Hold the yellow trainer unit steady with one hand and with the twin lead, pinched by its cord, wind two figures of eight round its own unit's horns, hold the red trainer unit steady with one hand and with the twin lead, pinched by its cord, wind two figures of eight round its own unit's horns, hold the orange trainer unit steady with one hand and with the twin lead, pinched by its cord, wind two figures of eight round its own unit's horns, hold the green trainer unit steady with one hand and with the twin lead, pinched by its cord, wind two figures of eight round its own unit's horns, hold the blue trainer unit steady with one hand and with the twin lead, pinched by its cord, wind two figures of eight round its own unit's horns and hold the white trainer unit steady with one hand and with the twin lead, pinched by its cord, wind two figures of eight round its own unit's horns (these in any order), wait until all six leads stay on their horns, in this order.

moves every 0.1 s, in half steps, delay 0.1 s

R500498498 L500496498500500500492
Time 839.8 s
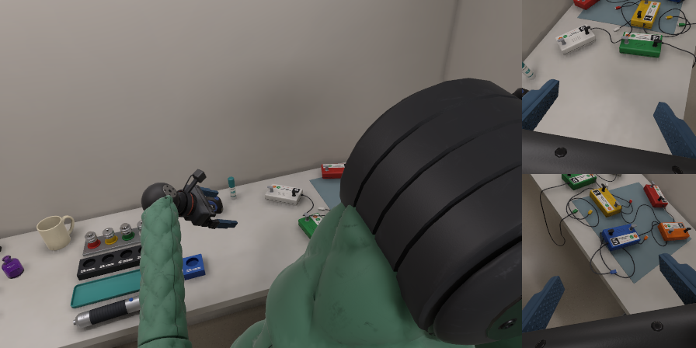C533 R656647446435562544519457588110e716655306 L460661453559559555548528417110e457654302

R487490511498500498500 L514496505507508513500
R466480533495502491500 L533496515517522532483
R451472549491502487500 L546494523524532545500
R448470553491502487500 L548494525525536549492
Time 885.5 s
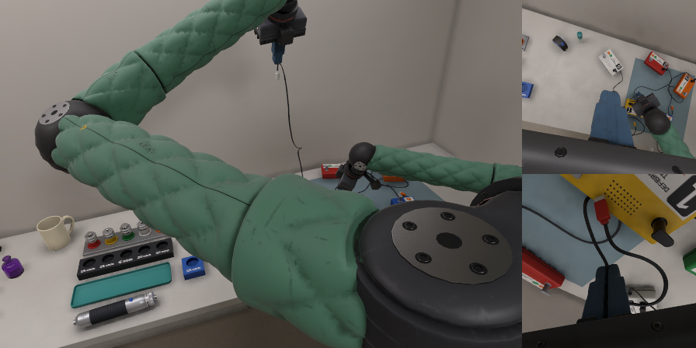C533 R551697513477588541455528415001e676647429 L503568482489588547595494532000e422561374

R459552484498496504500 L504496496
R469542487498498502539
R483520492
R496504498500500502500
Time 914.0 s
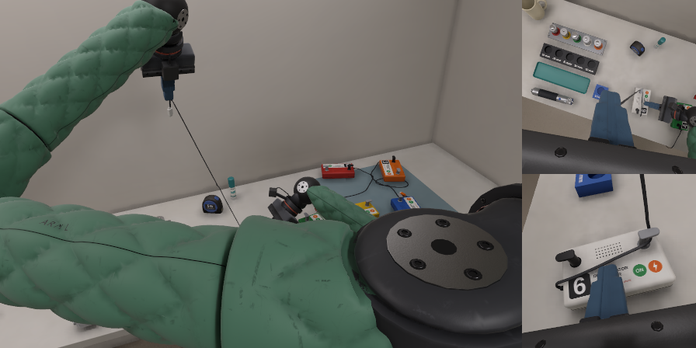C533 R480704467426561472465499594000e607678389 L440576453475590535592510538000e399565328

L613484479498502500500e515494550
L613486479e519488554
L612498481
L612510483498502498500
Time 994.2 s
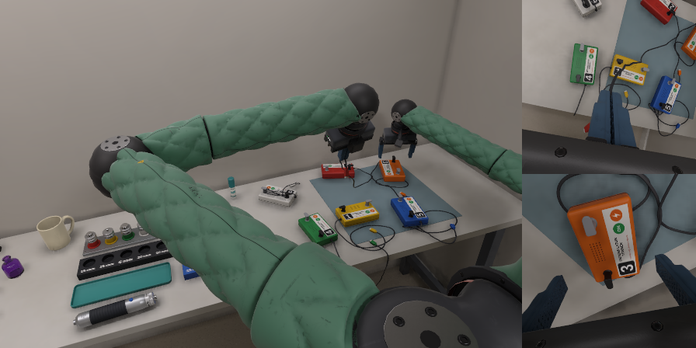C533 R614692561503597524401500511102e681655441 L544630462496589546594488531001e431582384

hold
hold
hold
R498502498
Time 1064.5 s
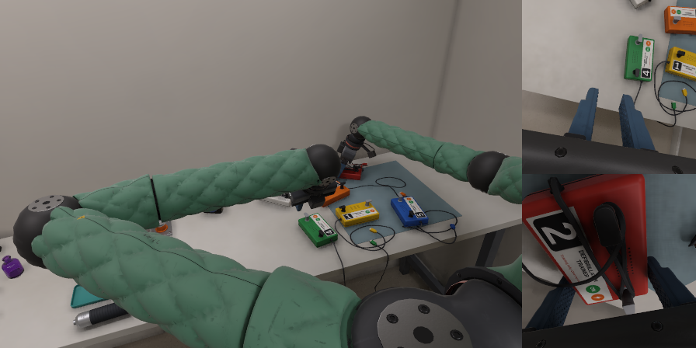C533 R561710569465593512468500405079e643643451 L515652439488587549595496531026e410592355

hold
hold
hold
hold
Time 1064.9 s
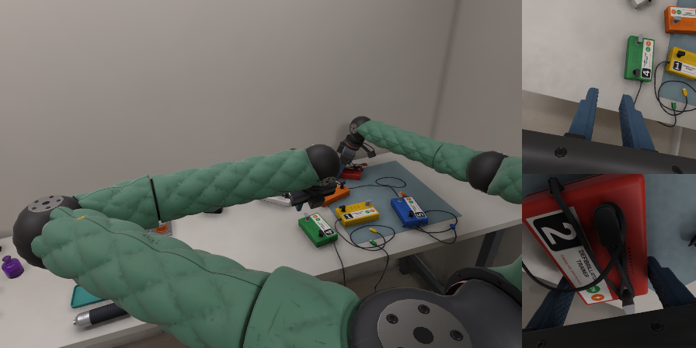C533 R561710569465593512468500405079e642643451 L515652439488587549595496531026e410592355

hold
hold
hold
hold
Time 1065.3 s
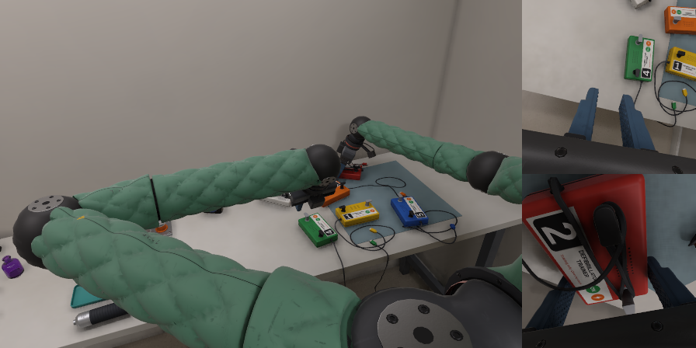C533 R561710569465593512468500405079e642643451 L515652439488587549595496531026e410592355

hold
R504496496500498500523
hold
L502498498
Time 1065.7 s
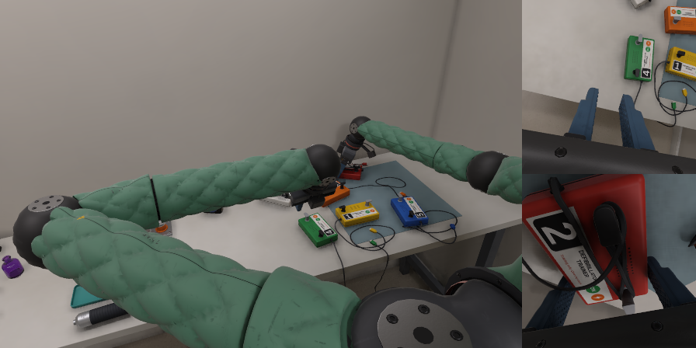C533 R561710569465593512469500405079e642643451 L515652439488587549595496531026e410592355

hold
R502486498
R504448498500502500500 L506498501
R510410497500504500500 L515500508
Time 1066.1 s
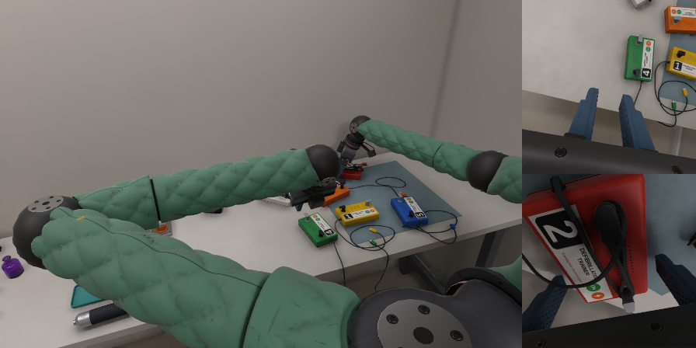C533 R561709569465593511469500405102e642643451 L515652439488587549595496531026e410593355

R524400498498508500500 L540508526498502502500
R536418500496512498500 L562516545498504502500
R544442500494516495500 L576522558498506502500
R548464501494518495500e507476509 L578522562498506502500
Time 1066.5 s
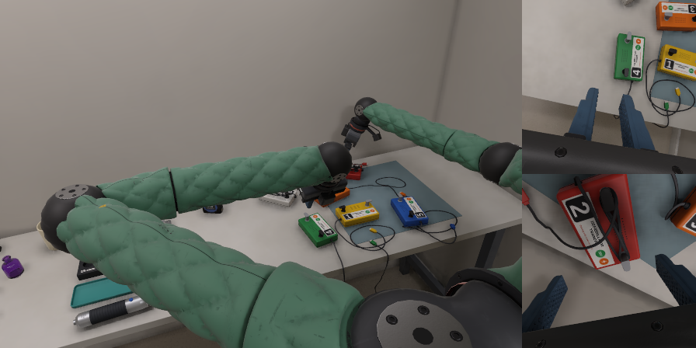C533 R566690569467594512462499407102e651639453 L524655446489587548596497529026e416594365

R548470499494518495500 L582524563498506502500
R550468499496518496500 L584524563500506502500
R551468497496518496500 L584524563500506502500
R553470497496518496500 L584522563500508502500e580516581
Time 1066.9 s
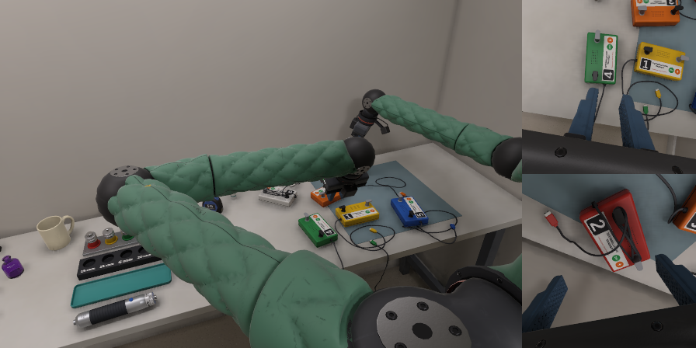C533 R574686569472595513452498412102e659636454 L539660458489588547597499525026e430597383

R549472497496518496500 L582522561498508502500e581514575
R546472499496518496500 L582522563498506502500
R546472499496518496500 L580524562498506502500
R547474497496518496500 L580528562500506500500
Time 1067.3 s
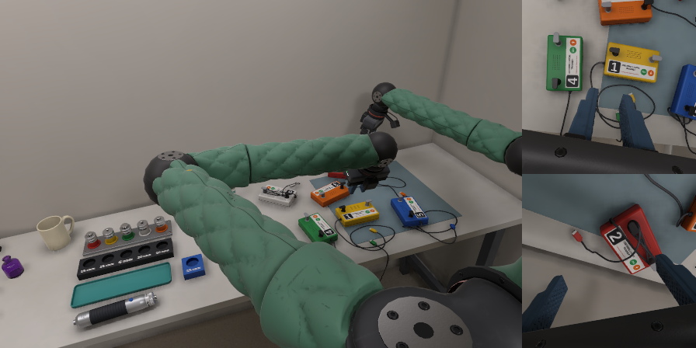C533 R586680569477596514439497421102e666634453 L559666473490589545598501520026e447599399

R545478495498518496500 L578532562500506500500
R543484492498516496500 L576534560498506500500
R541490488500514496500 L574534558
R542492486500514496500 L574538560498504498500
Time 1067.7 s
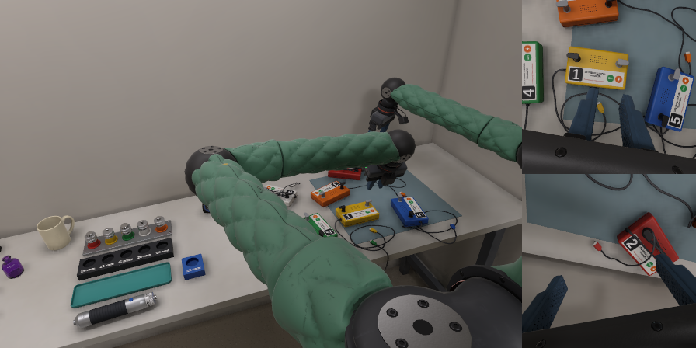C533 R596677569482597515430498429102e673633452 L576673486491589544599502516026e464604410

R544496486502514496500 L573540558498504498500
R542496486502514496500e517500496 L574542560498504498500e595532536
R542496484502514496500e519498496 L573542558498504498500
R542494486502514496500 L574542560498504498500
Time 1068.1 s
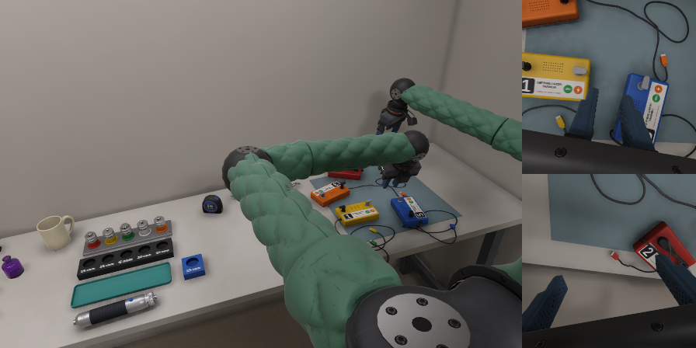C533 R605676566486597518423501437102e682634450 L592683499493590542599501513026e482610418

R540498484500514498500 L572540560500504498500
R542496486502514498500 L574540560500504498500
R542496486502514498500 L571540557498504498500
R536496486502512496500 L565536553
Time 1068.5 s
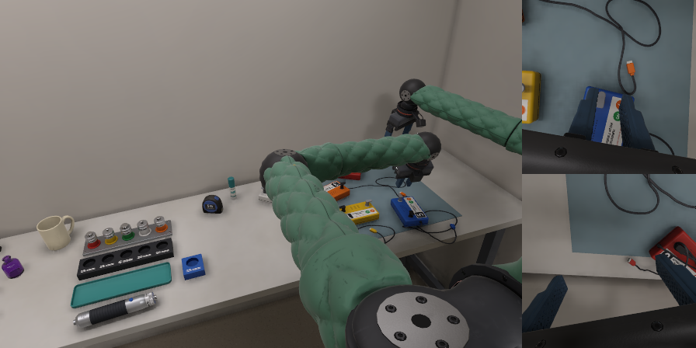C533 R613676564489597521417503444102e691635447 L607691511495591541599501511026e503616423

R521496490 L539520532500502498500
hold
R496494498500500500500
L496496496
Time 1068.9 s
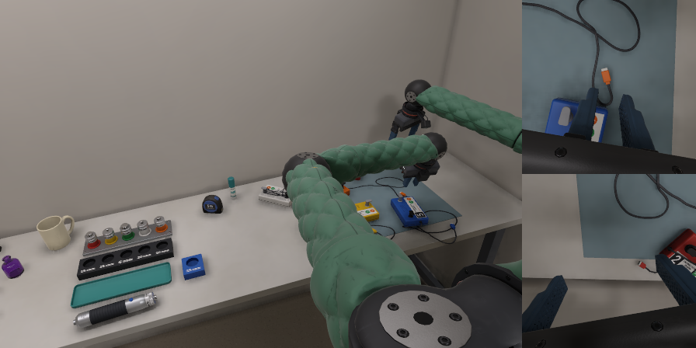C533 R618677562492597522414504448102e695635445 L616697518496592540600500509026e515620424

R500496496
L500498498
R502496498 L498496498
hold
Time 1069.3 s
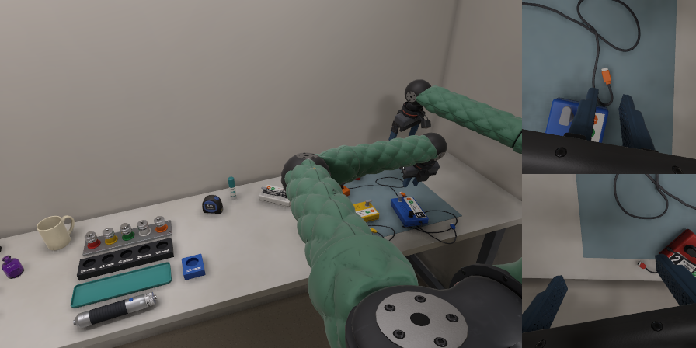C533 R619677562492597522414504448102e695635445 L616697518496591540600500509026e515620424

hold
hold
hold
L498500498498498500495
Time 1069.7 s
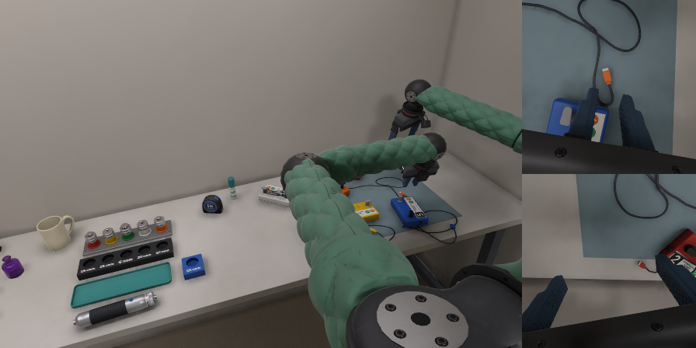C533 R619676562492597522414504448102e695635445 L615696518496591540600500509026e515620424

L504510502488490499500
L509524509478482496494
L511536509474478495500
L507542507478480496500
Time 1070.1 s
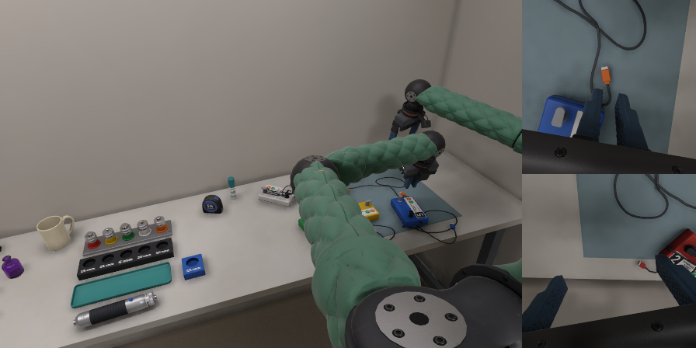C533 R619676562492597522414504448102e695635445 L617701520495595530598500518016e521622424

L504544500488488499500
L500546496e553528493
L499536494
L498524496
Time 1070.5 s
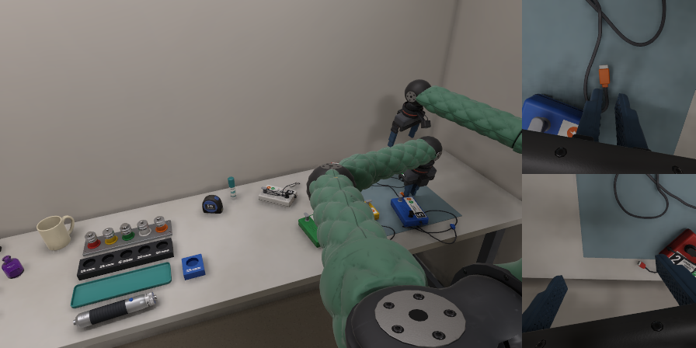C533 R619676562492597522414504448102e695635445 L618711520494598521597501526016e530628423

R498496498 L498512496
hold
hold
L498500500500500498484
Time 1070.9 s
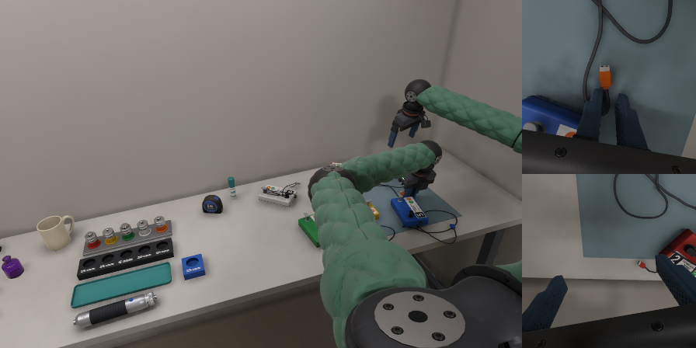C533 R619676562492597522414504448102e695635445 L618713520494597522597501525016e531629423

hold
L498500498500500500500
hold
R500496496
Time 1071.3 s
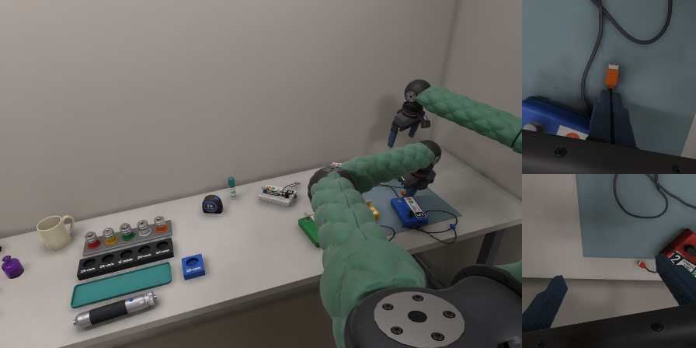C533 R618676562492597522414504448102e694635445 L618713520494597521597500525001e531630423

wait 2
L498500498
hold
L498496498
L498474502
